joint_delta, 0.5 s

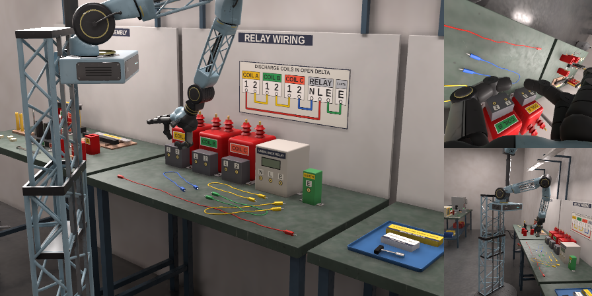R joints -15 69 26 124 -114 -11 -6, 281 401 215, -45 39 -80, -69 42 59, 22, tips 0 -24 158, 30 125 157, 0 21 160, -30 125 157. Torso joints 933. Base. Camera 459 -1898 763, 1 97 -24, 100 -1 0

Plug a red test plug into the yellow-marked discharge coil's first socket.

R357552540458429642382501t500500500i500500499m500500500r500500499 B500500500
